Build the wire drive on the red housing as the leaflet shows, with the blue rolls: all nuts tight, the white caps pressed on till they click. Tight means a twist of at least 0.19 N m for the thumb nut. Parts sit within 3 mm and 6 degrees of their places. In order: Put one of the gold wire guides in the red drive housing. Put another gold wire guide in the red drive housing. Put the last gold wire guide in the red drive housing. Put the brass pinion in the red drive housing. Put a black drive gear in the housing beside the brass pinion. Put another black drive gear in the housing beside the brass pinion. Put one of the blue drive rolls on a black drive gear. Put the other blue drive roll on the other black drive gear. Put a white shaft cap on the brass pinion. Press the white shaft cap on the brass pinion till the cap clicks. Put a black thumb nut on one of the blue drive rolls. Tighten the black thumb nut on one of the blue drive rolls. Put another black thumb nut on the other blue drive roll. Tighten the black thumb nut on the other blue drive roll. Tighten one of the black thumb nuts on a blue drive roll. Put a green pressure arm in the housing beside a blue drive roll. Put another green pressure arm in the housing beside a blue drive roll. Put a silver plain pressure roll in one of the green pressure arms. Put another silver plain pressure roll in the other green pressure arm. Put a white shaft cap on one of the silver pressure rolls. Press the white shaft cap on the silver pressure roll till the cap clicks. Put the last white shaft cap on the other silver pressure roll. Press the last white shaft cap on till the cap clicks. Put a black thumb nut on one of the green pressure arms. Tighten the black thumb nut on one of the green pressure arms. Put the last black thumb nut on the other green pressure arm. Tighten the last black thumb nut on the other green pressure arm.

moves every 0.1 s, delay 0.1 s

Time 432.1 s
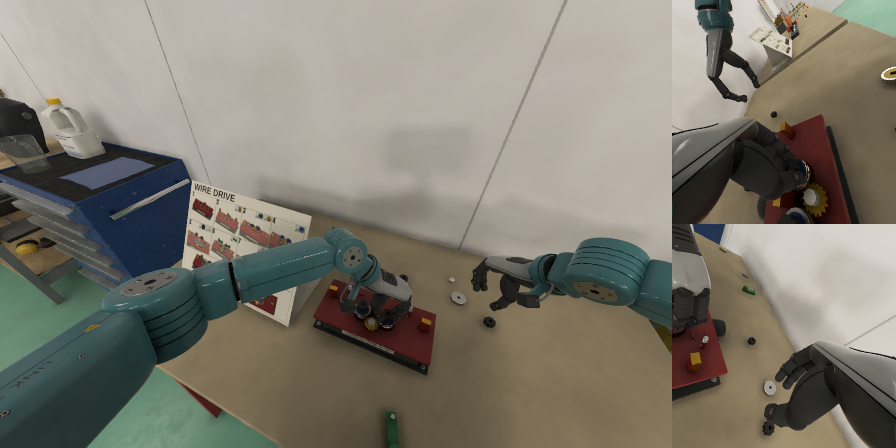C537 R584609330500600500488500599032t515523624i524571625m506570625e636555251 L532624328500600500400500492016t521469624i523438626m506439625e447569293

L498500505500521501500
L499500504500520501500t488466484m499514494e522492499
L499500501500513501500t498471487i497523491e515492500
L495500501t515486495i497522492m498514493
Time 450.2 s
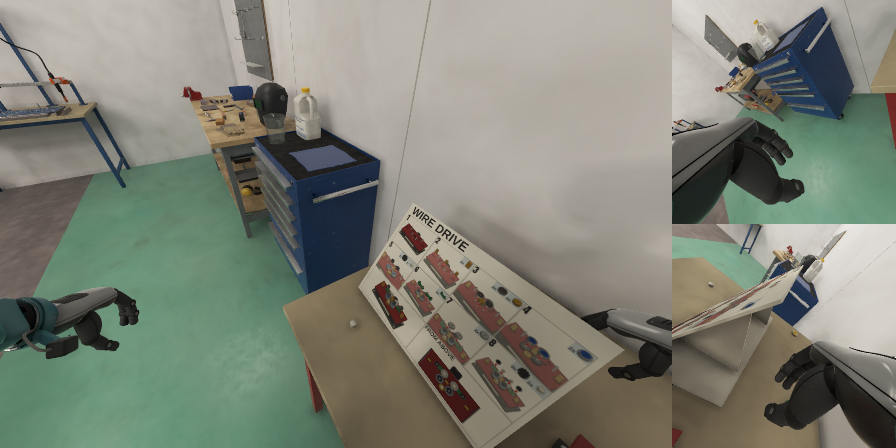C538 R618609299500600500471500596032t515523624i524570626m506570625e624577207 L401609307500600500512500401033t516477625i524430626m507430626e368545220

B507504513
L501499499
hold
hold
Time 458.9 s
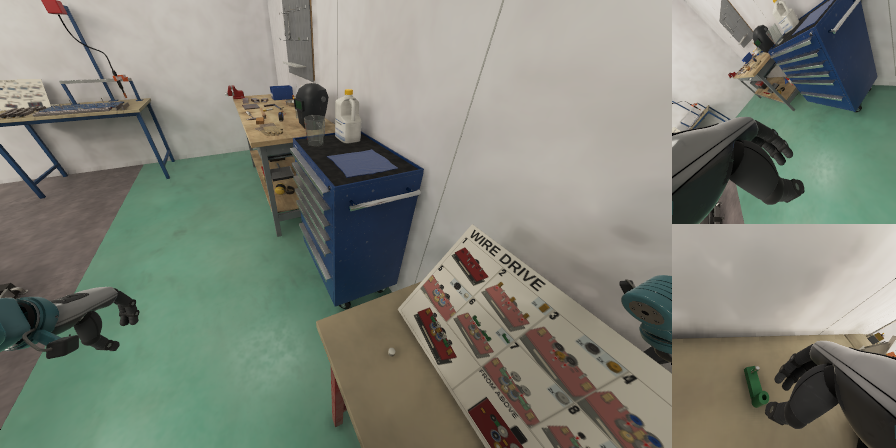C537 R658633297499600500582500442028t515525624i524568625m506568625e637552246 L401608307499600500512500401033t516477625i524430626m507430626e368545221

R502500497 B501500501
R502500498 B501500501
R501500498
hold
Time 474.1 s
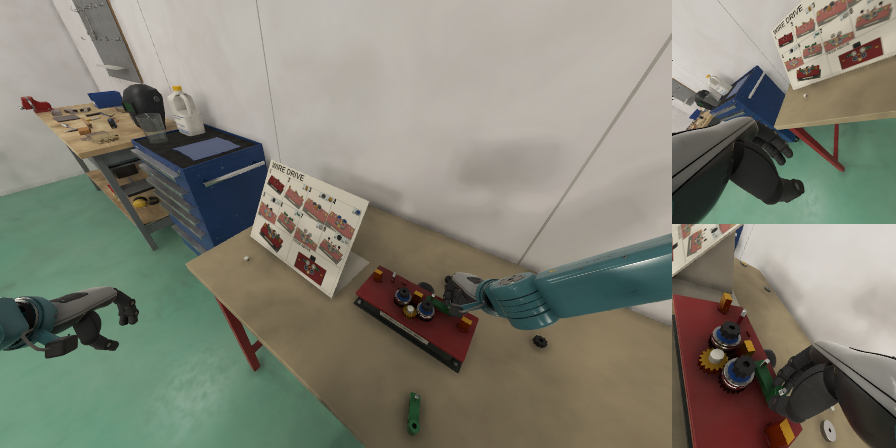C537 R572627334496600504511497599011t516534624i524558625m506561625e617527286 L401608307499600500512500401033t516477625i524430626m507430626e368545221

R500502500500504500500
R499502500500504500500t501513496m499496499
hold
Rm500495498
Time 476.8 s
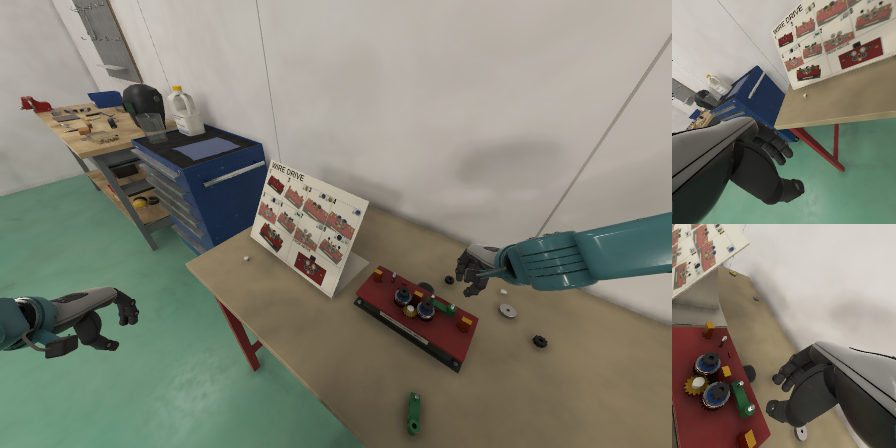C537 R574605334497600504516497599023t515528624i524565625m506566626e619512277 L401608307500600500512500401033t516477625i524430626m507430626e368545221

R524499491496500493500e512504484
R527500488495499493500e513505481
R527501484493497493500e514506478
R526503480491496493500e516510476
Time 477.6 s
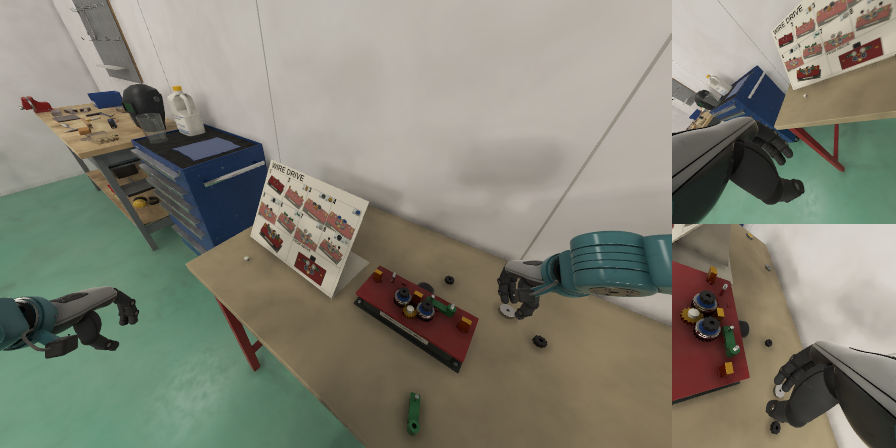C537 R594607320516598485507514599023t515528624i524565625m506566626e631519260 L401608307500600500512500401033t516477625i524430626m507430626e368545221

R492514469485480502500e512531482
R483515470485475504500e510535487
R474514472486471507500e506539493
R467511475488467510500e504540497 Le500500500
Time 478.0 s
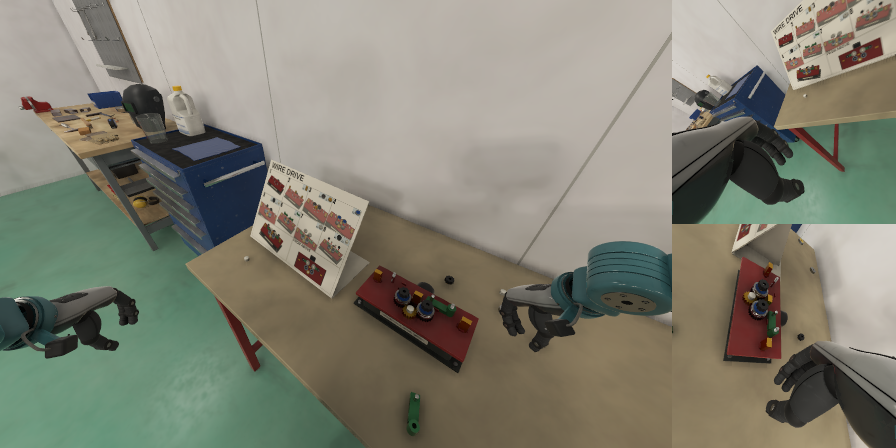C537 R591612307520593470479534592023t515528624i524565625m506566626e636532252 L401608307500600500512500401033t516477625i524430626m507430626e368545221

R461508477490463511500
R457504479493459512500
R455500481495457514500e494536514
R455496483498457515500e491529519
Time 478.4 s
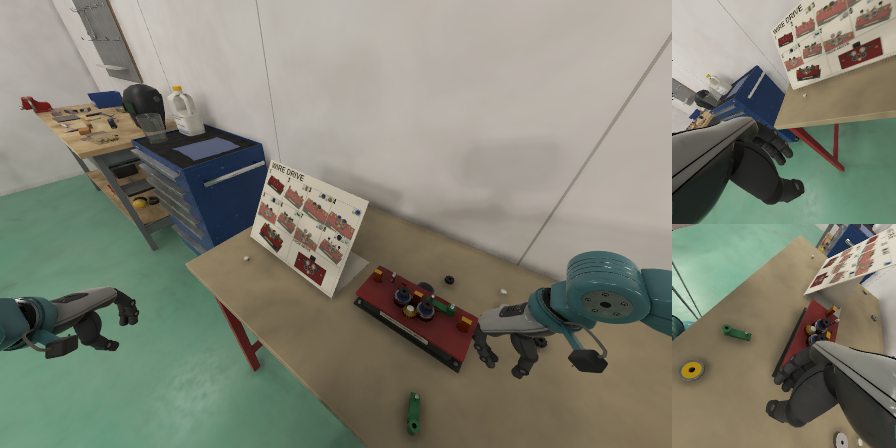C537 R576616297523592468432539562023t515528624i524565625m506566626e636549253 L401608307499600500512500401033t516477625i524430626m507430626e368545221

R457493484500457514500e489525523
R460491484502457514500e487522524
R463490485503458514500e486517526
R468490486504461513500e486514525
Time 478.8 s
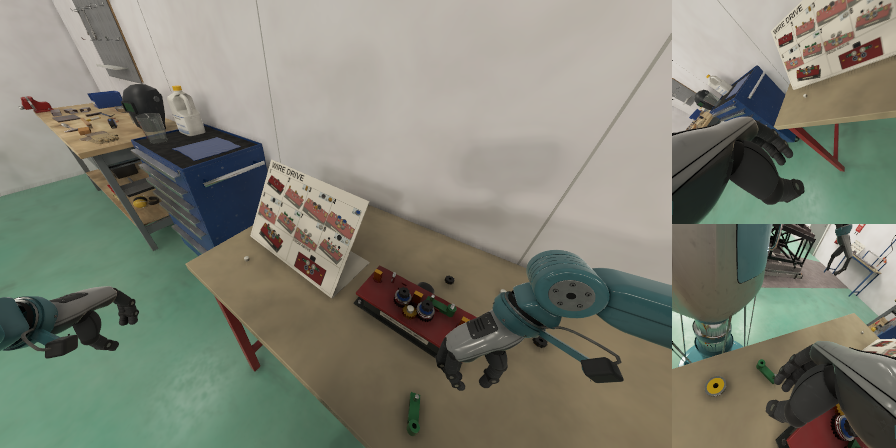C537 R558613290520596481403522508023t515528624i524565625m506566626e632560262 L401608307499600500512500401033t516477625i524430626m507430626e368545221

R472489487504465512500e486511523
R477490488504468511500e487507521
R481491490504472510500e488504519
R486492491503477508500e489503516
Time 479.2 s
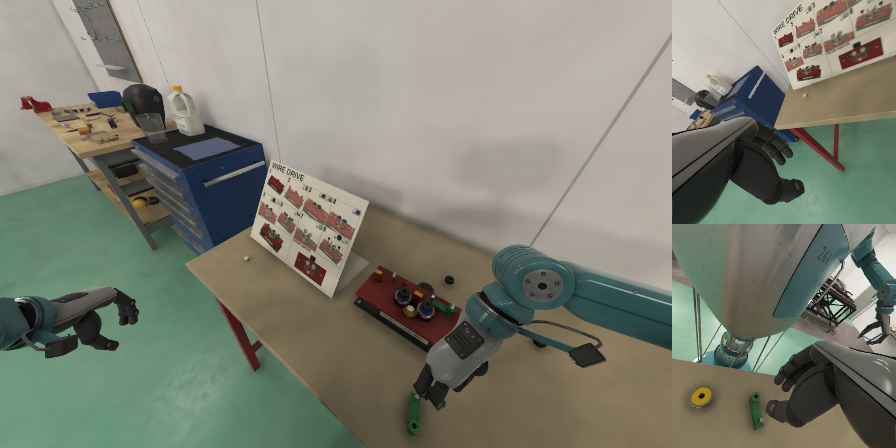C537 R545609285509599495409506458023t515528624i524565625m506566626e626564271 L401608307499600500512500401033t516477625i524430626m507430626e368545221

R489493493502483506500e492501512
R493496495501488504500e494500509
R496498497501493502500
hold
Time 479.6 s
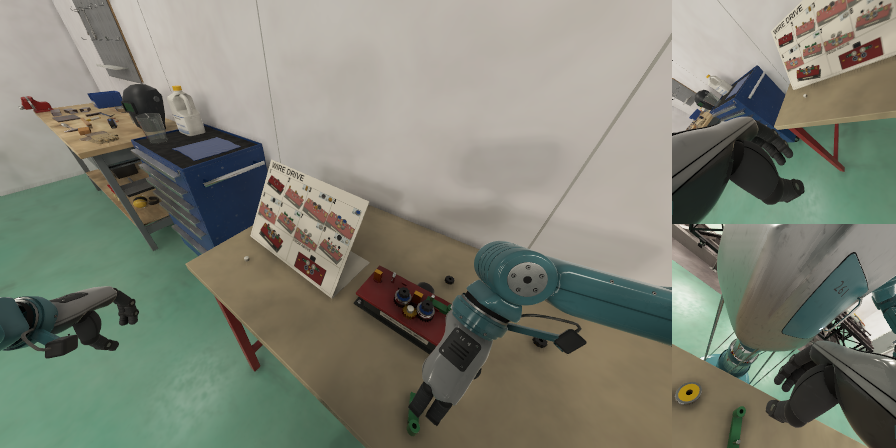C537 R540606282501600500424500435023t515528624i524565625m506566626e623565277 L401608307499600500512500401033t516477625i524430626m507430626e368545221

hold
hold
R500509500t500498500i500503500m500502499
R500519500
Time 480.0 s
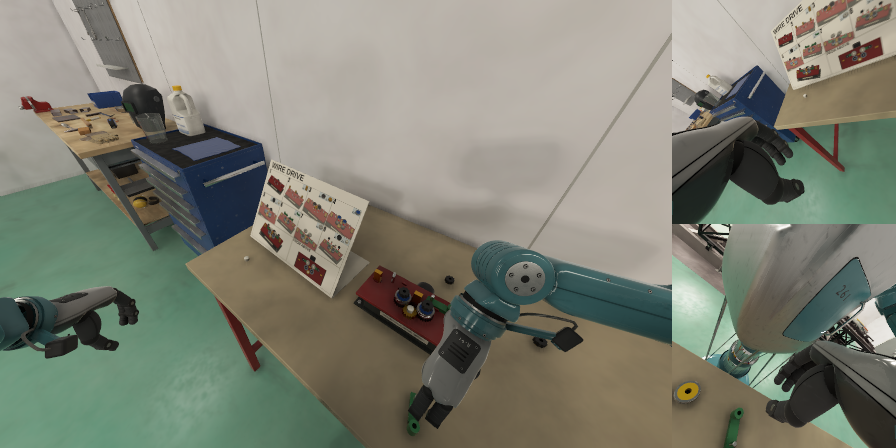C537 R540606281500600500425500434023t515528624i524565625m506566626e622565277 L401608307499600500512500401033t516477625i524430626m507430626e368545221

R500531499t500498500
R500539499m500501500
R500543500
R500540500500500500500
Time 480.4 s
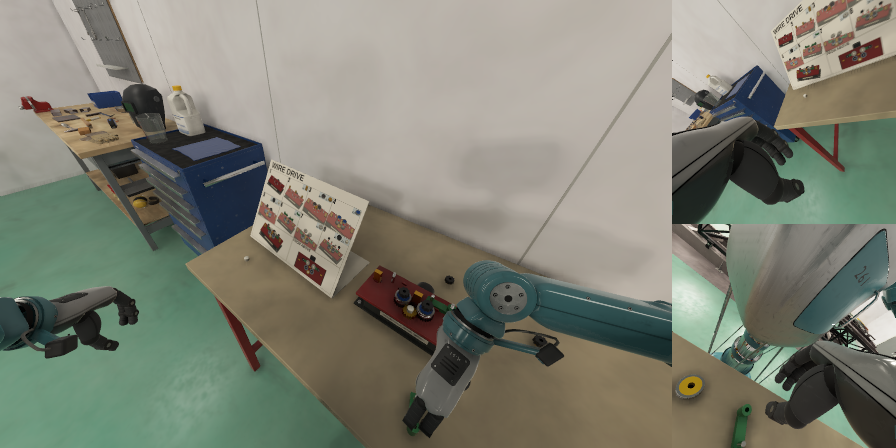C537 R540618281500600500425500434027t515526624i524568625m506568625e622569275 L401608307499600500512500401033t516477625i524430626m507430626e368545221

R500531500
R500521500
R500511500
hold
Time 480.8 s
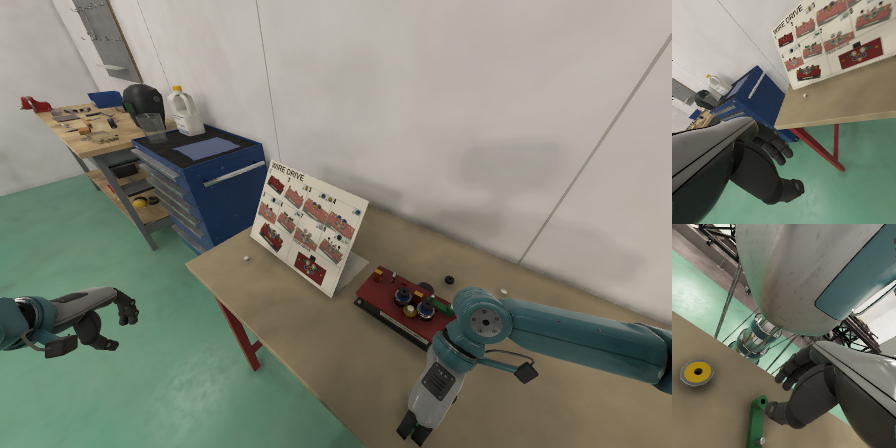C537 R540631281500600500425500434027t515526624i524568625m506568625e620575273 L401608307499600500512500401033t516477625i524430626m507430626e368545221

hold
R500500500
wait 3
R500506501
R499512501500501500500
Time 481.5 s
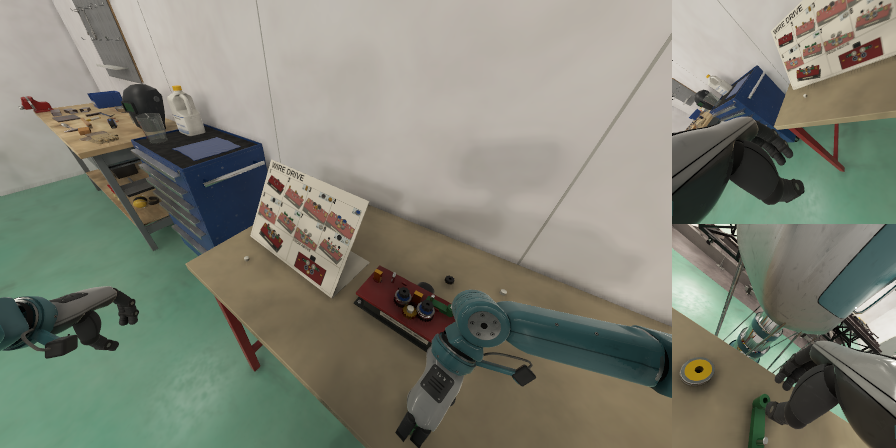C537 R540632281500600500425500434027t515526624i524568625m506568625e620575273 L401608307499600500512500401033t516477625i524430626m507430626e368545221

R499518501
R499520500500501501500
R500518500
R500513500
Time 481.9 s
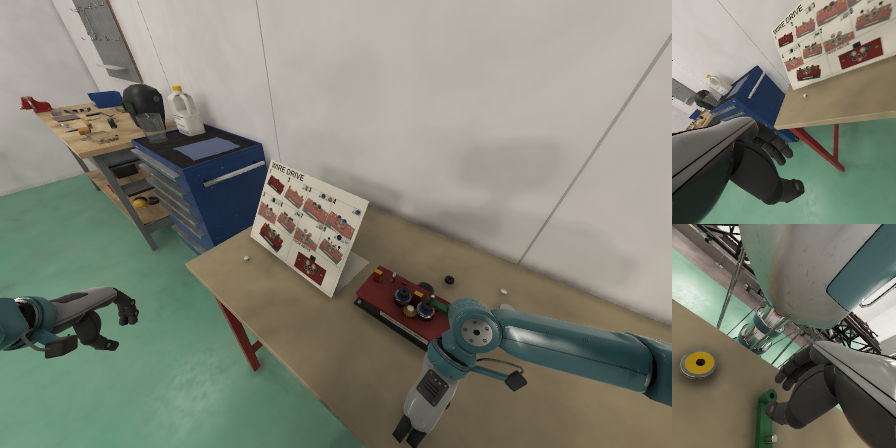C537 R539639282500600500424500435027t515526624i524568625m506568625e619577273 L401608307499600500512500401033t516477625i524430626m507430626e368545221

R500507500
hold
hold
hold
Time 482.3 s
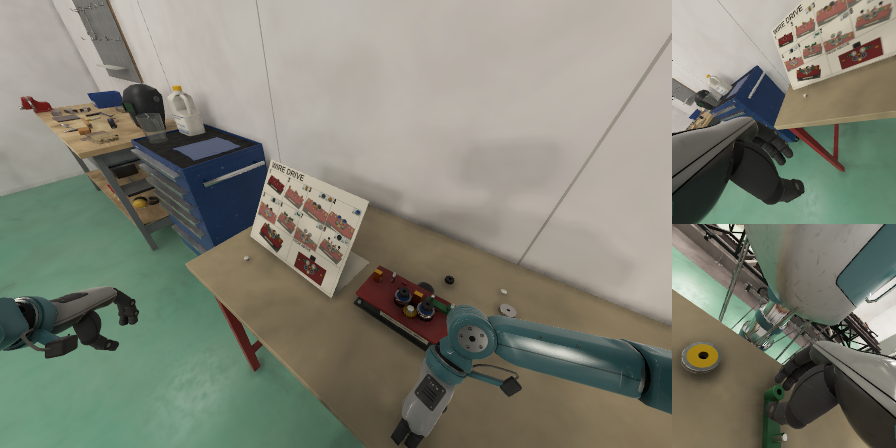C537 R540642282499600500424499435027t515526624i524568625m506568625e619579272 L401608307499600500512500401033t516477625i524430626m507430626e368545221

Rt500505500i500496500m500496500
Rt500510500i500490500m500490500
Rt500503500i500499500m500499500
Rt501511497i499496499m500496498
Rt500498500i500501500m500497500
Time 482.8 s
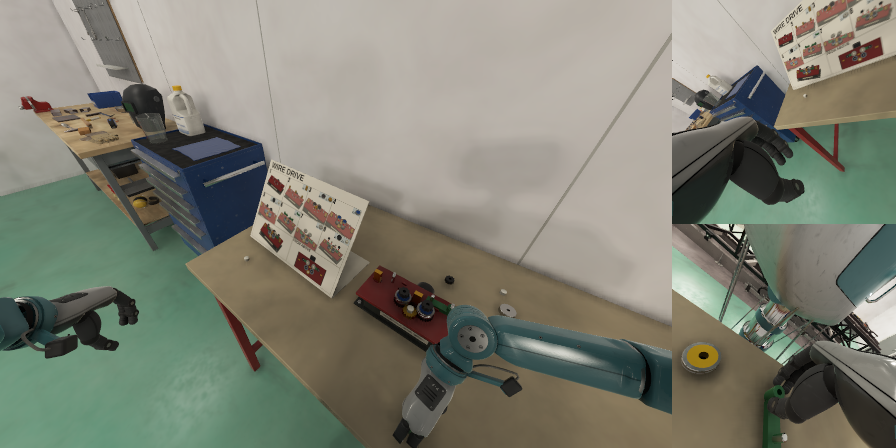C537 R540642282499600500424499435017t515531624i524563625m506563625e619579272 L401608307499600500512500401033t516477625i524430626m507430626e368545221

Rt500505499i500496500m500496500
Rt501513496i499491498m500494498
Rt502521493i499489497m500493497
R500495501500501500500t502515495i499493498m500495498
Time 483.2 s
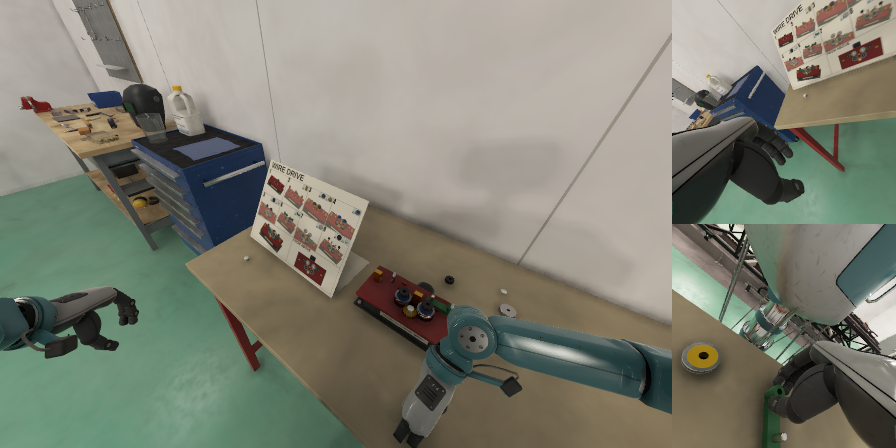C537 R540642282499600500424499435011t515534623i524562625m506560624e619579272 L401608307499600500512500401033t516477625i524430626m507430626e368545221

R500485501500502500500t501515495i499491497m500494498
R500476505500506500500t501515495m500493497
R499469513500511500500i498490497m500492497
R500469521500516500500t502517494
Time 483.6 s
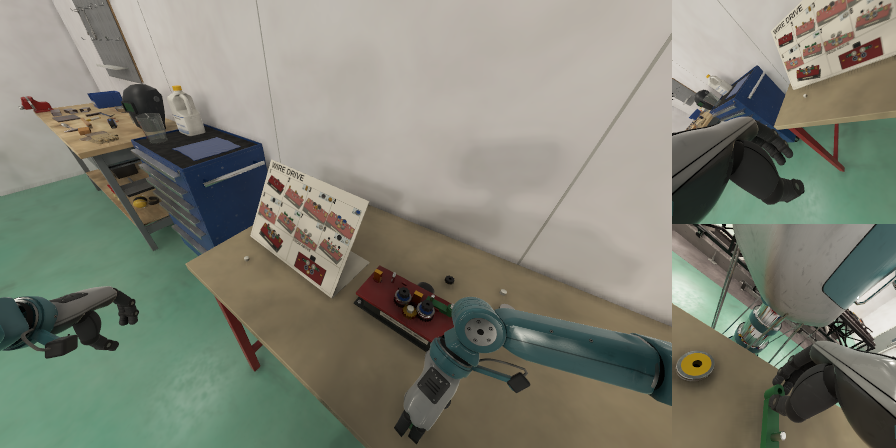C537 R540635283499600500420499440010t516535623i525561625m506560625e620577272 L401608307499600500512500401033t516477625i524430626m507430626e368545221

R500473525499518500500i498490497
R500479527500519500500t502518493m499491496e505487502
R499483527500519500500i498489496e503489503
R500486527500519500500
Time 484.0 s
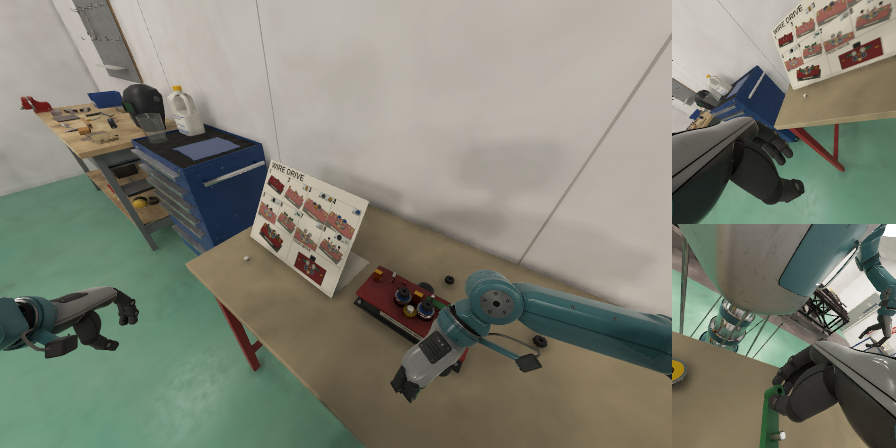C537 R539625294500600500408500462010t516536623i525561625m506560625e623571273 L401608307499600500512500401033t516477625i524430626m507430626e368545221

R500488526500519500500
R500489525500519500500
R499490525500519500500
R500491525500519500500t502519493
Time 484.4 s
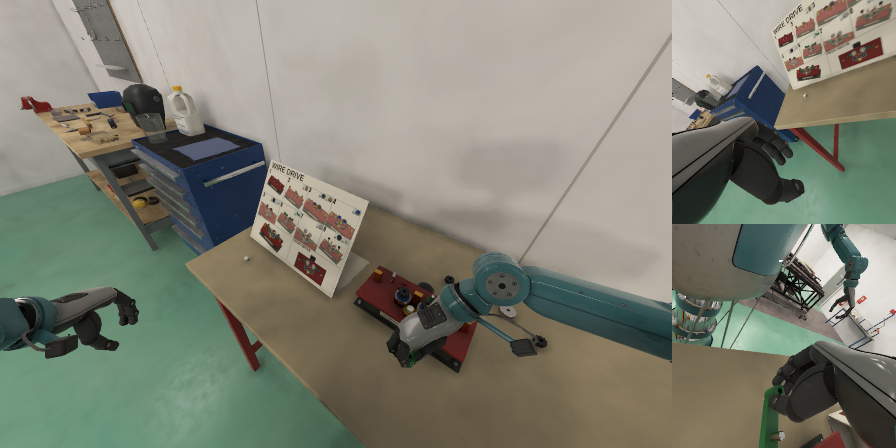C537 R539620304500600499401500489009t516536623i525561625m505559625e623568273 L401608307499600500512500401033t516477625i524430626m507430626e368545221

R500491524501519500500
R500492524501519500500i497489496m500491495
R500493524500519500500
R500493524500519500500
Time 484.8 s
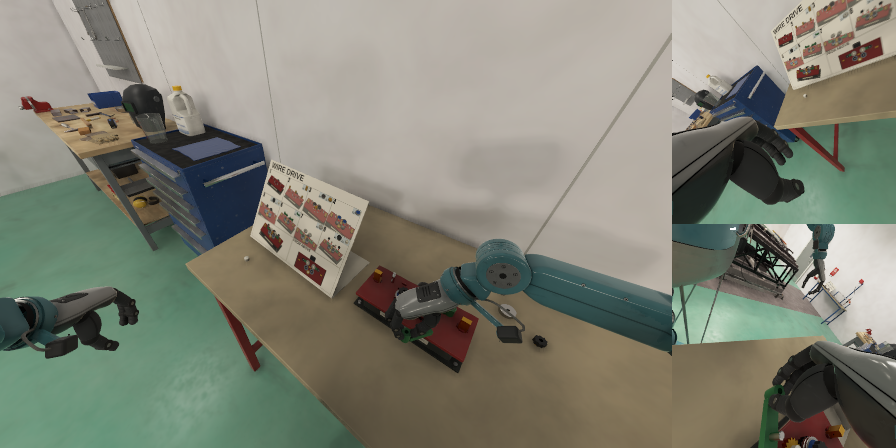C537 R539616315500600500401500516009t516536623i524561625m505559624e623568274 L401608307499600500512500401033t516477625i524430626m507430626e368545221

R500493524501519500500
R501493524501519500500
R501494525500519500500
R501494525500519500500
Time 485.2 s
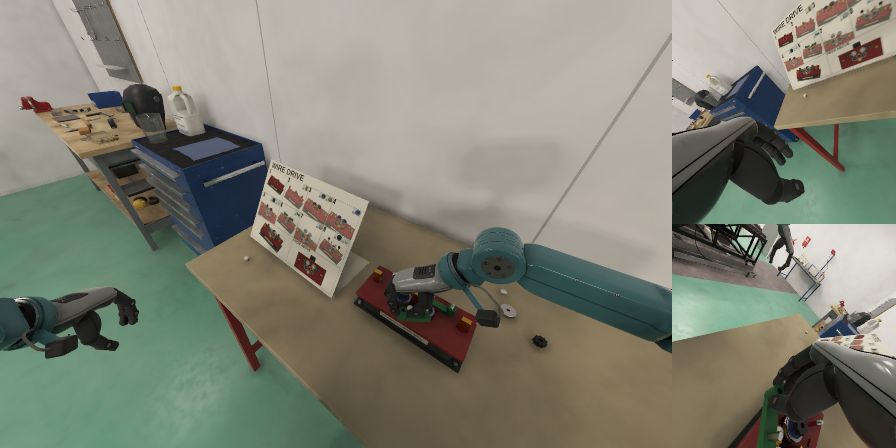C537 R539614325499600500410500543009t516536623i524561625m505559624e622568276 L401608307499600500512500401033t516477625i524430626m507430626e368545221

R500494526500519500500
R501494526501519500500
R501494527501518500500t500520492i498488496
R502495528500518500500
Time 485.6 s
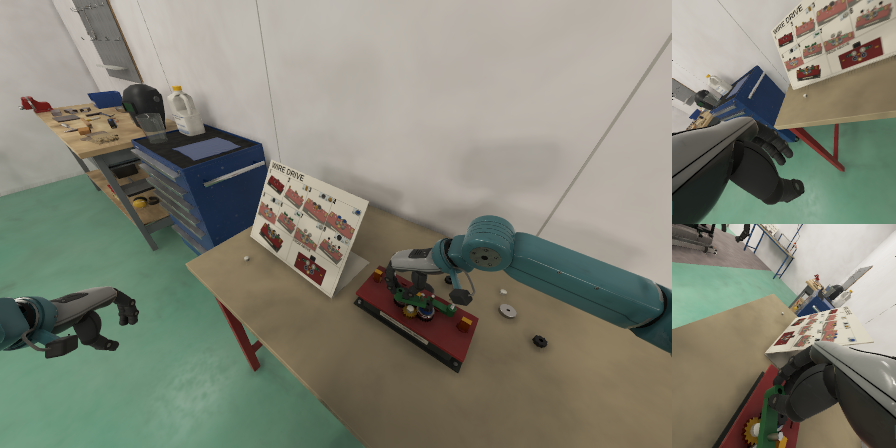C537 R539611336499600500425499566009t516536623i524561625m505559624e618569280 L401608307499600500512500401033t516477625i524430626m507430626e368545221

R502495530500519500500
R502496532500519499500e486501515
R503496534501519499500
R504502531501517500500
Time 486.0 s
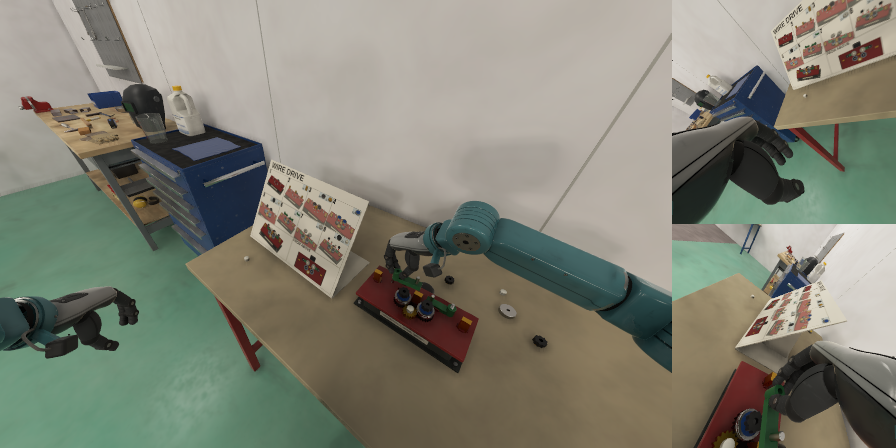C537 R540609349499600500445500584009t515536623i524561625m505560624e613571285 L401608307499600500512500401033t516477625i524430626m507430626e368545221

R505510525500514500500
R505516517500510500500
R503519508501506500500
R500515501
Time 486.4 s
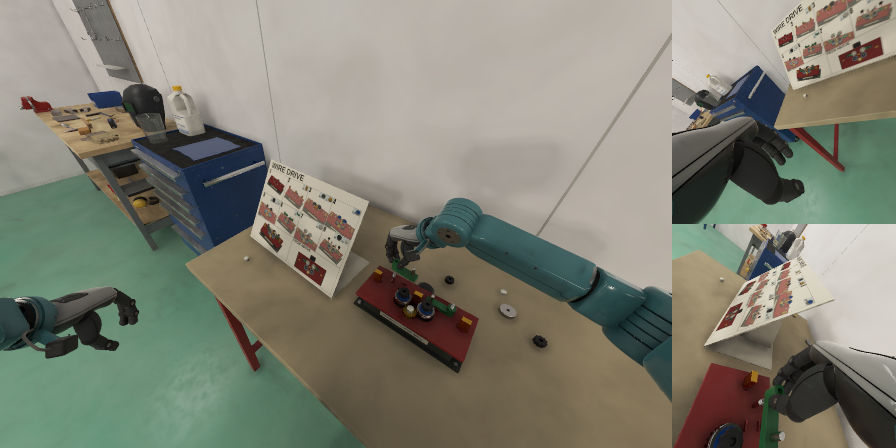C537 R542614358499600500461500592009t515536623i524561625m505560624e608573289 L401608307499600500512500401033t516477625i524430626m507430626e368545221

R500508499
R500503500500500499500t501519493m500490496
hold
hold
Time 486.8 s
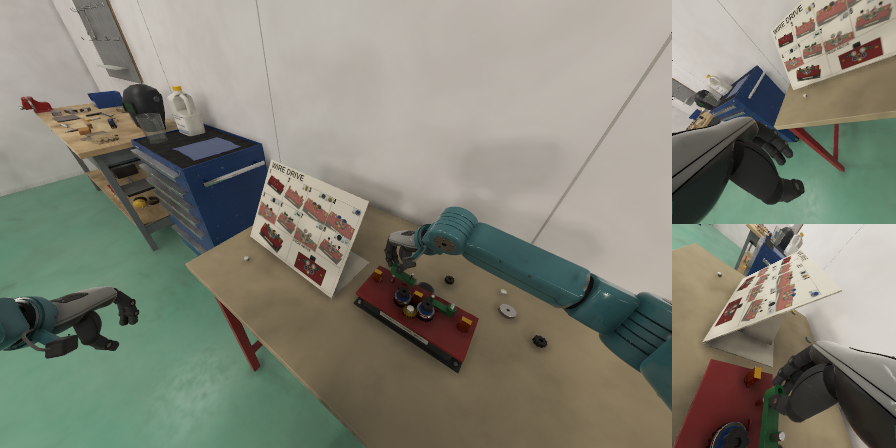C537 R542617358500600500463500593009t515536623i524561625m505559624e607575288 L401608307499600500512500401033t516477625i524430626m507430626e368545221

hold
hold
Rt501518493i498489496m500491496
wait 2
R501500499501497499500
R501500499502494499500
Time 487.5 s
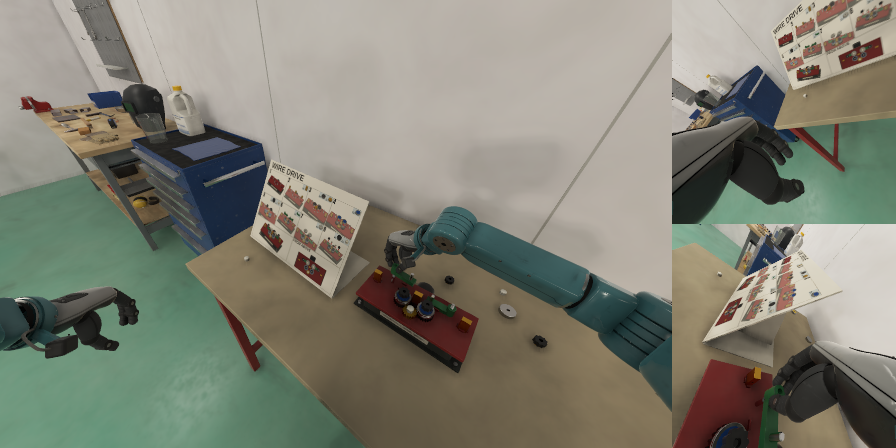C537 R542617358500600501462499593009t515535624i524561625m505559625e607575289 L401608307499600500512500401033t516477625i524430626m507430626e368545221

R500500499502493499500
R500500500502494498500
R500501500501496499500
R500502500t501517494i498490497
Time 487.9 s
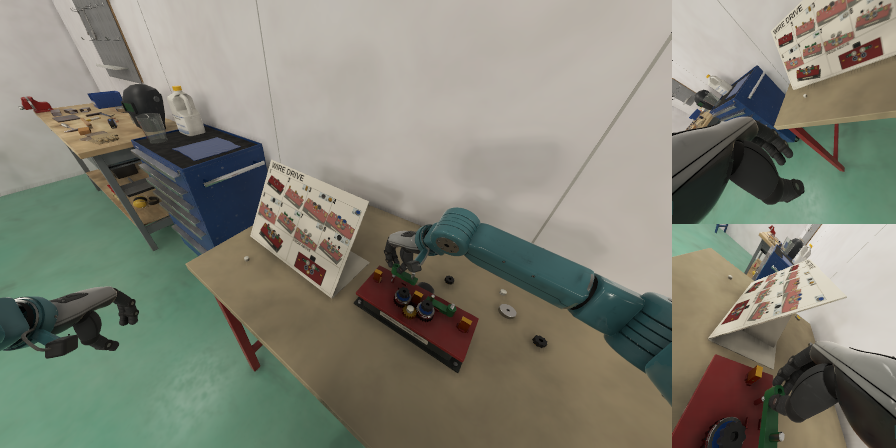C537 R542617358502600504454498589009t515535624i524561625m505559625e608574288 L401608307499600500512500401033t516477625i524430626m507430626e368545221

R500504500
R500507500
R499511499
R500512500
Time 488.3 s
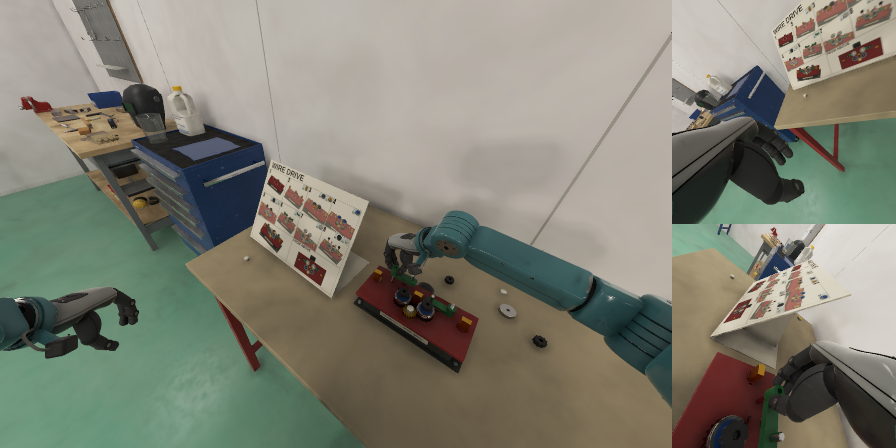C537 R542619358502600503453498588010t515535624i524561625m505559625e608575288 L401608307499600500512500401033t516477625i524430626m507430626e368545221

R500508500
Rt501516494m500492496
hold
hold
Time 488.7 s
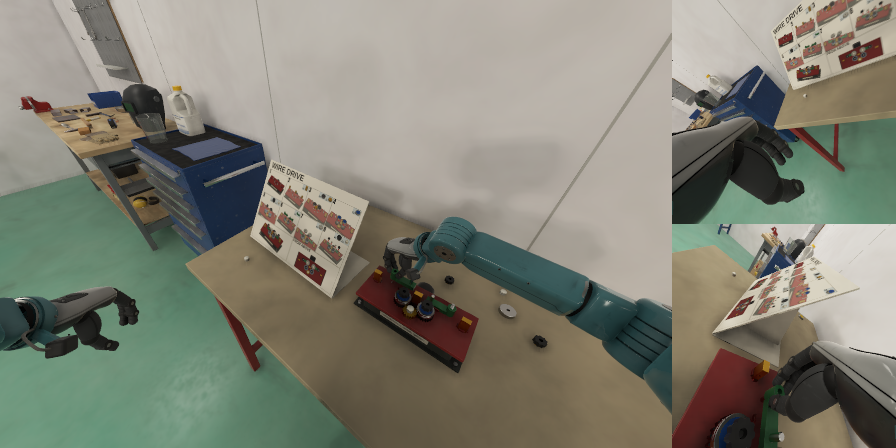C537 R542622358502600503453498588010t515535624i524561625m505559625e608576287 L401608307499600500512500401033t516477625i524430626m507430626e368545221

R500506500
R500512500
R500514500
R500511500
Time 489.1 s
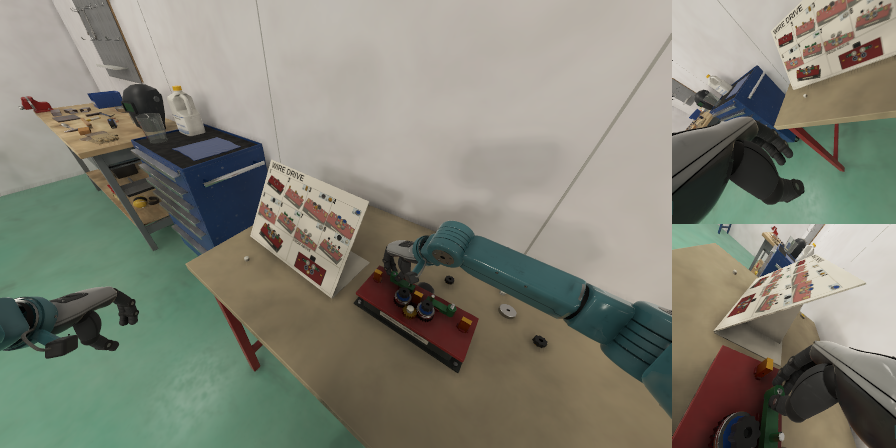C537 R542625358502600503453498588010t515535624i524561625m505559624e607577287 L401608307499600500512500401033t516477625i524430626m507430626e368545221

R500507500
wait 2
R500501500t500508497i499495498m500496498
Rt500501500i500500501m500500501
R500500500t500499500i500501500m500501500
R500499500t500499500i500502500m500502500
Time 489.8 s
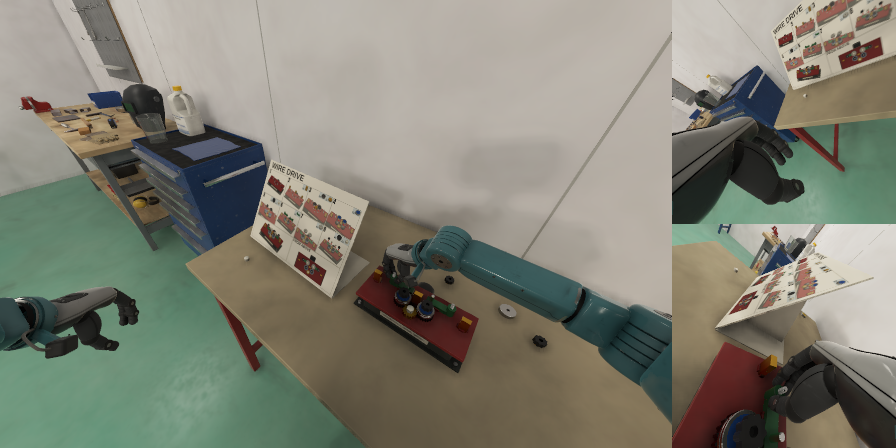C537 R542627358502600504453498588012t515534624i524561626m505560625e607578286 L401608307499600500512500401033t516477625i524430626m507430626e368545221

R500495500t500498499i500502499m500502499
R500489500t500498500i500503500m500503500
R500481500t500497500i500503500m500503500
R501477500
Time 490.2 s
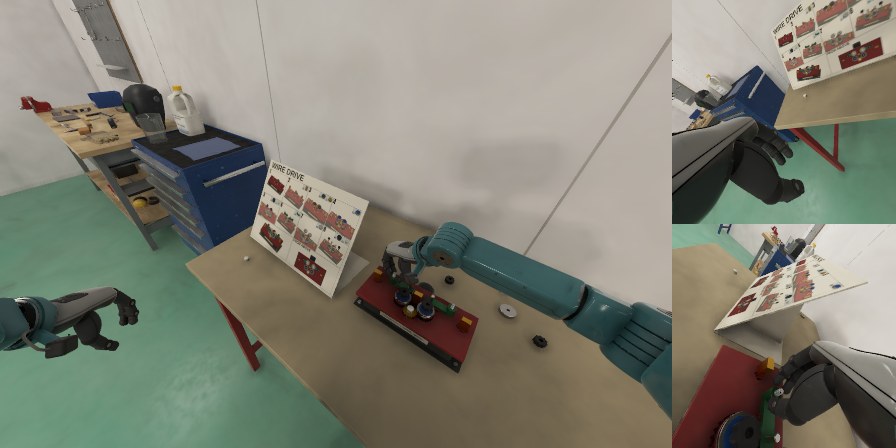C537 R542624358502600503453498588017t515531624i524564625m505563624e607578286 L401608307499600500512500401033t516477625i524430626m507430626e368545221

R500479500t500497501
R500485500m501501501
R500492500m501501501
hold
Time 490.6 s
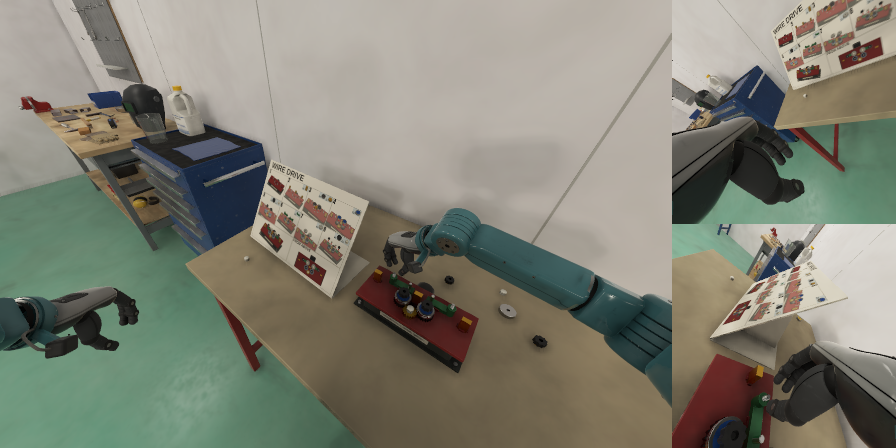C537 R542617358502600504453498588022t515528624i524566625m506565625e608575288 L401608307499600500512500401033t516477625i524430626m507430626e368545221

Rm500501500
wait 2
Rt500499500i499502500m500500499
Rt500490501i499512502m499492494
Rt500476502i496526502m499479476
Rt500466499i496533499m500478460
